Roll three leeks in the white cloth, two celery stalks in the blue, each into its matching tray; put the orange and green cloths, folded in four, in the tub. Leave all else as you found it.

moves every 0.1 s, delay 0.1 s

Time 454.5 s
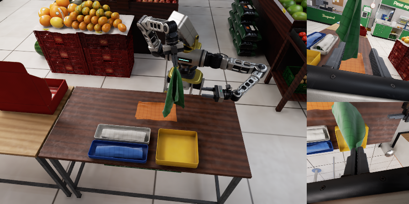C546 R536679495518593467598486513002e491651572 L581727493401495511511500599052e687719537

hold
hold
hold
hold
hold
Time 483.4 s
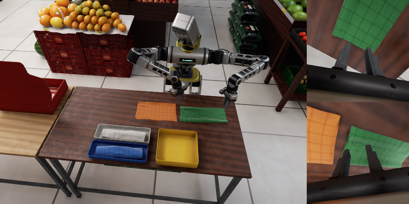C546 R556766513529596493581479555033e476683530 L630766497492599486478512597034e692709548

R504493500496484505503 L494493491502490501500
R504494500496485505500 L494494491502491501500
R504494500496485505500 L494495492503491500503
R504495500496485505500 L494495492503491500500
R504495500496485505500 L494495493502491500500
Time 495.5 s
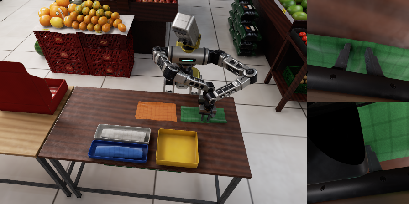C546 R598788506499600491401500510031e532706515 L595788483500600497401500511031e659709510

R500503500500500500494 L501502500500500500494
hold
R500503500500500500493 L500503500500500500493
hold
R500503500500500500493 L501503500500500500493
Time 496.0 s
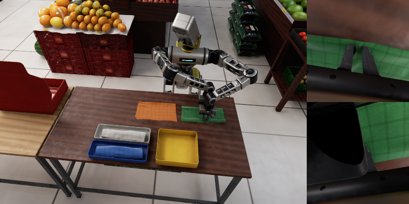C546 R598788506499600491401500510019e532706515 L595788483499600497401500511019e659709510

hold
R500503500500500500495 L501503500500500500495
hold
L500503500500500500495
L501503500500500500495
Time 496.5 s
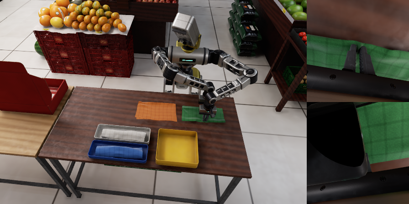C546 R598788506499600491401500510007e532706515 L595788483499600496401499511004e659709510

hold
hold
hold
L500504500
hold
L501503500
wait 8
L500504500
hold
hold
L501503500
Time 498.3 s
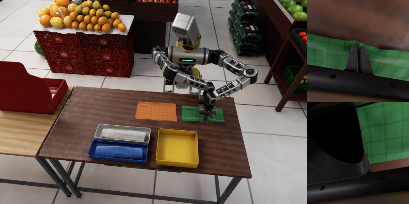C546 R598788506499600491401500510007e532706515 L596788483499600496401499511004e659709510

hold
hold
hold
hold
hold
L500504500
hold
hold
L500503500
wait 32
R500500500
hold
R500501500500500500495
hold
R500501500500500500509
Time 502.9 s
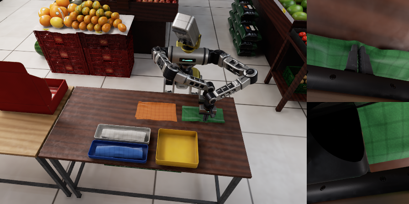C546 R598788506499600491401500511004e532706515 L595788483499600496401499511004e659709510

hold
hold
hold
R500501500500500500493
R500501500500500500493
hold
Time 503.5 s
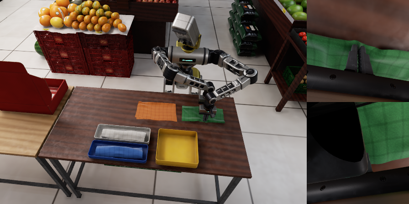C546 R598788506499600491401500511005e532706515 L595788483499600496401499511004e659709510

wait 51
R500497500499500500500 L500498500
R499492500497500501500 L500493500499500500500
R499486499494500501500 L500486499497500500490
R500482500492499500500 L500482499496500500500
R501482500491499499500 L500482500496500500500
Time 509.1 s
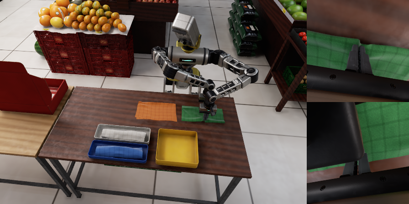C546 R598784506498599484401500510005e532703516 L595784483499600494401500511002e660707511

R500484500490500499500 L500484500496500500500
R500485499489499499500 L500485499496500500500
R500486500489499499500 L500487500496500500500
R500489500490499499500 L500489500497500500500
R501491500491499499500 L500491500497500500500
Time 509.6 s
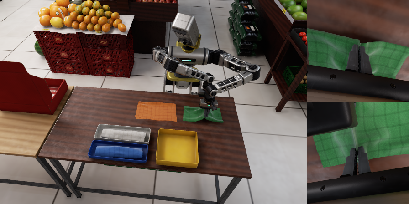C546 R598775506501593463400504508005e533692519 L595775483499599486401500511002e662702513

R501493500493500499500 L500493500
R500495500495500499500 L500495500498500501500
L500498499
hold
hold
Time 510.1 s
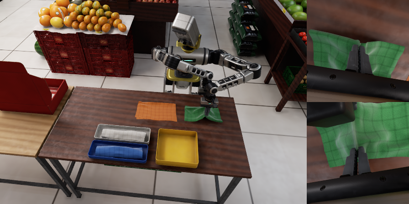C546 R598772506503590456400506507005e534689521 L595773483498599483401500511002e663701514

hold
R500495500 L500496500
R499490499 L500491499
R499486499 L499486499499500500500
R499484499 L499483498498500500500
R499483498 L500481498
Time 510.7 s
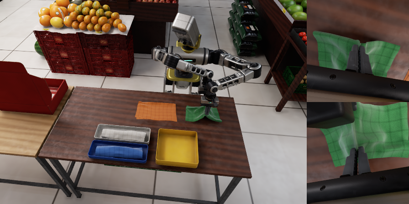C546 R598769506503590456400506507005e533687521 L595769483498598482401500511002e663700515

R500482498 L499482498499500500500e499489503
R499484499 L499484498
R499486499 L499486499499500500500
R500489499 L500489499
R500492499 L500493499499500500500
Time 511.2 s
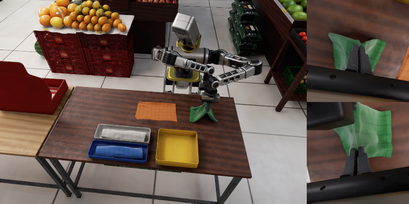C546 R598759505503590456400506507005e529683522 L595759482498598480401500511002e664695516

L500496499
hold
R500500500
hold
hold
R500492498499500500500 L499492498
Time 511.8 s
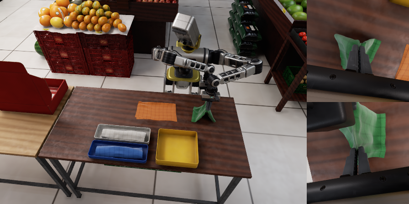C546 R597758504503590456400506507005e529682522 L595758482498598479401500511002e664695517

R499482496 L499483495499500500500
R499473493 L499474493
R499469491 L498469491499500500500
R499467491500501500500 L498467490499500500500
R498467492 L498468491498500500500
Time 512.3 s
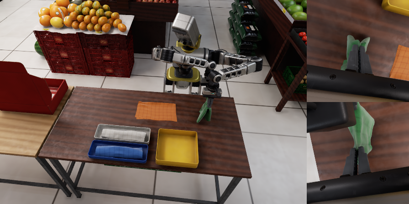C546 R597745501502590456400506507005e526679524 L594745478498598478401500510002e663691517

R498470493 L499471492
R499475493 L499475493e494487502
R500481494 L499480494499500500500
R500485496 L499486496
R499492498 L500493498
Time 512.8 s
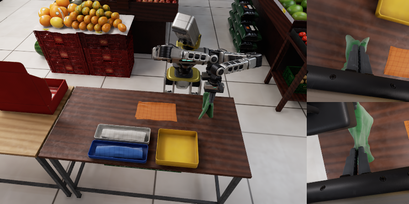C546 R597731498502590456401506508005e524674526 L594731475498597476401500510002e660685518

hold
hold
L500500500
hold
hold
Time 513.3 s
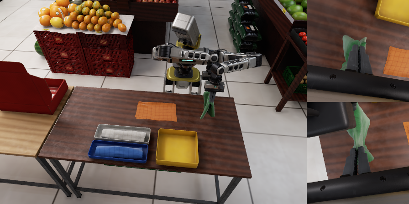C546 R596730497502590456401506508005e523674526 L594730474498597476401500510002e660684519

B500500494
B500500480
L499500499 B500500462
L498500499 B500500448
B500500442
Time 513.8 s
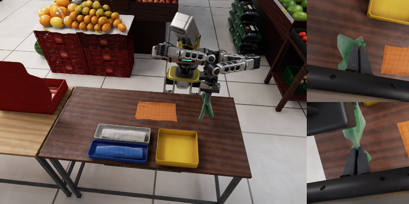C546 R586730495497590456402506518005e517674531 L581730472495597477402500521002e651684509

B500500444
B500500455
B500500472
B500500489
L502500500
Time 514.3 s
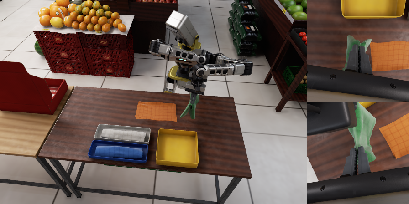C546 R572730493491590456405506532005e508674539 L564730472492597477406500534002e638684499

hold
L500500500
hold
hold
hold
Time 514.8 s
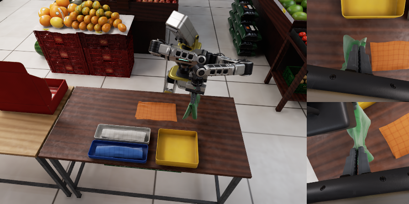C546 R572730493491590456405506532005e509674539 L564730472492597477406500534002e639684499

hold
hold
hold
hold
R496500493500498500500 L499499492499498501500
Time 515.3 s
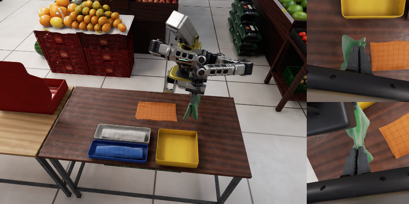C546 R572730493491590456405506532005e509674539 L564730472492597477406500534002e639684499

R493499485500495499500 L497499484499496502500
R489499477499493499500 L495499477499494502500
R487499473499491499500 L494499472498493502500
R487499472499491499500 L494499470498492503500
R487499472499491499500 L493499470497492503500
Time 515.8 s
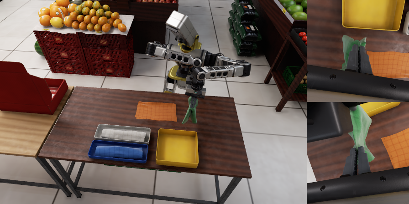C546 R567730483498589455402508520005e503677537 L562730461491596475403497525002e636685497

R487499472499490499500 L493499471497492503500
R487499472499491499500 L492500471498492503500
R487500471499495499500 L492500470498495503500
R488500471499498499500 L491500470497499503500
R488500472499499499500 L490500470496500502500
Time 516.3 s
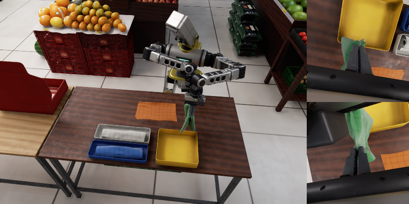C546 R560730467506589454401510506005e498684535 L558729444489595470401493513002e628687495

R488500472499499499500 L490500471496500502500
R488500471 L489501471497501502500
R489501472499500499500 L488501471497501502500
R490501474498500499500 L488501474497500502500
R490500478 L490500477497500502500
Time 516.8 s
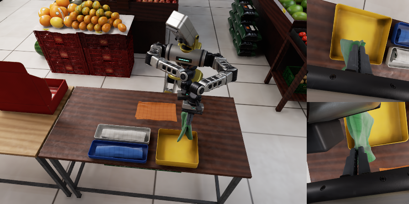C546 R553730450508588453401512505005e503691531 L551730427485592465402490514002e614691492

R493500483 L492500482
R496500488 L494501487498501501500
R498500494 L497501493
L500500498499500500500
L500499500
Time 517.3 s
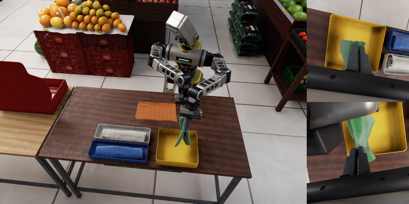C546 R551730444508588453401512504005e506693530 L548730421483591463402488515002e607693492

R501499500500499499500
L500500499
R500500500500500500500
hold
hold
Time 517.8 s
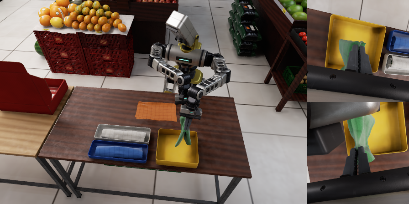C546 R551730444509588452401512504005e506693530 L548730421484591463402489515002e607693492

hold
hold
hold
hold
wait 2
R500502496499500500500 L500503495
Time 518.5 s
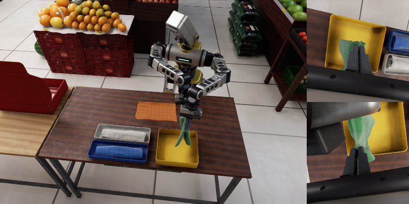C546 R551730444509588452401512504005e506693530 L548730421484591463402489515002e607693492

R500505491 L501506491499499499500
R501509487499500499500 L501509487
R503511485498499499500 L503511484498499499500
R504512485497499500500 L504513485498499498500
R505514487497499499500 L505514486498499498500
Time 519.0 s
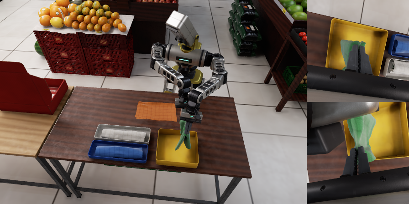C546 R552734438510586450401513503005e513698528 L549734415486591461401491514002e601697492

R507515491 L506515490498499498500
R508516494497499498500 L508517493498499497500
R510517496497498497500 L510517496497498496500
R510517498497497495500 L510516498497497494500
R515510499497495493500 L515511498497495491500
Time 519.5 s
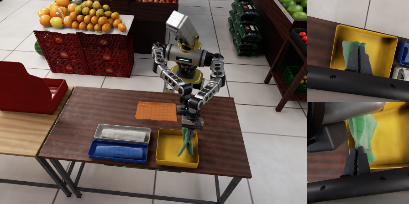C546 R556743434515583447402518500005e513704527 L554743411493590457401498512002e602701491

R518504498497495492500 L519504498497494489500
R519501498497495493500 L519500498497494490500
R518500499498496495500 L517500498497495491500
R514500499498498496500 L513500498498497493500
R510500499499498497500 L510500499499498496500
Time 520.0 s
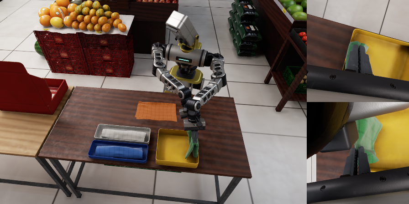C546 R565745433529578445405529491005e514707526 L563745410513587453401516502002e602700491

R504500500 L505500499499499498500
hold
hold
R500499500 L500500500
hold
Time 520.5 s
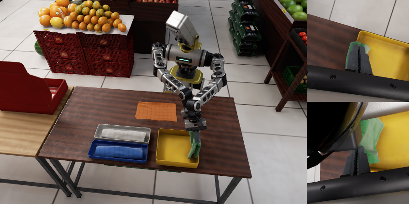C546 R567745433531577445405531489005e515708526 L565745410516586452402518500002e603700491

hold
hold
hold
hold
hold
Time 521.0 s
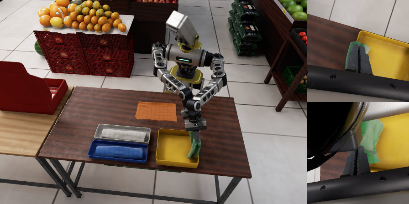C546 R567745433531577445405531489005e515708526 L565745410516586452402518500002e603700491

hold
R500504500 L500505500
R500509501499500500500 L499509500
R499512501 L498512499
R497512500500501500500 L495513500500501501500
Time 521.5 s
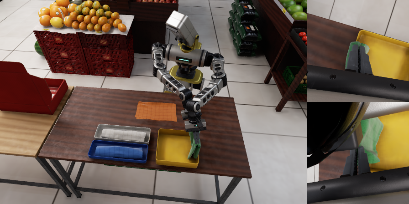C546 R567748433531577444405530489005e513709526 L564748410516587452402518500002e603701491

R492508501500501502500 L491510501500502502500
R486504502500501503500 L486505501500502503500
R482501502500502502500 L482501501500501503500
R483500503501502502500 L483501501500501502500
R483501502501501503500 L484502502500502503500
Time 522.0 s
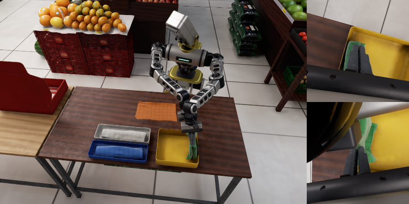C546 R560751434527578443404527492005e509709526 L558751411511587453401514503002e600703491

R483502502500502503500 L483502502499502503500
R483502502500502503500 L483503501499502503500
R483503502501502503500 L482504501499502504500
R483504502501502503500 L483504501499502504500
R483504502500503504500 L484504501499502504500
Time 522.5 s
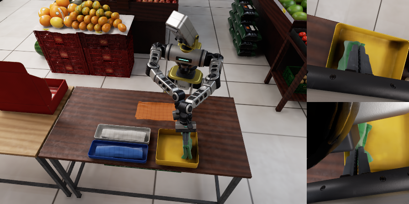C546 R551753435520580443402522496005e502708527 L549753412504587452401508506002e595705492

R484505503500503504500 L484506501499502504500
R485507502500502503500 L485508501499502505500
R485509502499502503500 L485509501499502505500
R487510502499502503500 L486510501499503504500
R487510502499502503500 L487511501499503504500
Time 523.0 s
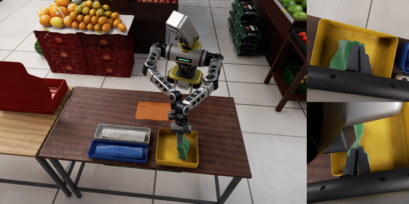C546 R542757436512580441401515500004e496707528 L539757413494587450401499511002e592708493

R489511502500502503500 L488512501499502504500
R490511501 L490511500499502504500
R492510501500501502500 L492510500500502503500
R494508501499501502500 L494508500500501502500
R496505501 L495506500499501502500
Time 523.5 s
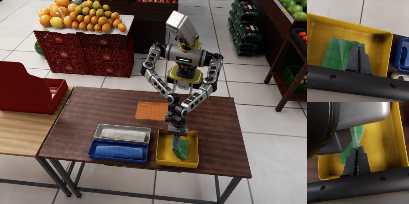C546 R537763436507580440401510503004e494709528 L534763413487586450401493514002e591712493

L498503500
hold
R500500501
hold
hold
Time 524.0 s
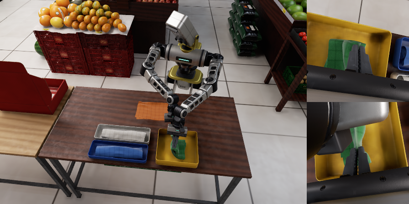C546 R536763436506580440401510503004e493709529 L534763413486585450401492515002e592712492

hold
R497502501500501501500 L497504499
R494506501 L493507500499501502500
R490509501500501502500 L490510501499502503500
R488511502500502503500e497499501 L490512500499502503500
R489513502 L488513500499502503500
